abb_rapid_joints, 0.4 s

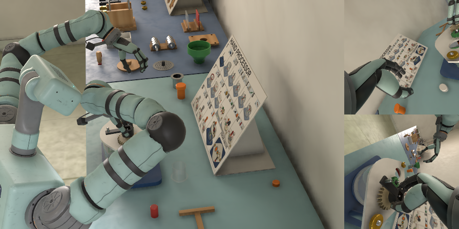R joints 142 50 -80 125 107 -86 76, 438 28 162, 30 -23 -92, 59 81 -1, 29, tips 12 15 104, 20 58 105, 5 56 106. L joints 108 91 -65 90 149 -71 -10, 604 264 206, 14 -21 -97, -55 79 -26, 38, tips 13 -14 104, 20 -64 105, 5 -65 105. Torso joints 94. Base. Camera -145 -1189 1082, 43 72 -55, 84 -54 -4
T_ROB_R: MoveAbsJ [141.8,50.3,-79.9,124.9,107.4,-86.4,76.3], vmax, fine, tool0;
T_ROB_R: g_MoveTo 29.4;
T_ROB_R: Set_thumb [12.3,15.2,104.4];
T_ROB_R: Set_index [20.1,58.1,105.0];
T_ROB_R: Set_middle [5.3,56.2,105.6];
T_ROB_L: MoveAbsJ [108.0,90.5,-65.2,90.3,149.2,-70.9,-10.4], vmax, fine, tool0;
T_ROB_L: g_MoveTo 38.0;
T_ROB_L: Set_thumb [13.2,-13.9,104.4];
T_ROB_L: Set_index [20.3,-64.4,105.3];
T_ROB_L: Set_middle [5.5,-64.7,105.5];
Set_torso [94.3];
Set_base [0.0,0.0,0.0];

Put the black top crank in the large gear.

T_ROB_R: MoveAbsJ [141.2,49.6,-80.9,125.5,106.2,-86.3,78.2], vmax, fine, tool0;
T_ROB_R: g_MoveTo 14.7;
T_ROB_R: Set_thumb [13.7,29.3,101.6];
T_ROB_R: Set_index [19.1,50.4,103.2];
T_ROB_R: Set_middle [5.3,49.1,102.9];
T_ROB_L: Set_thumb [13.9,-13.9,104.4];
T_ROB_L: Set_index [20.3,-64.2,105.3];
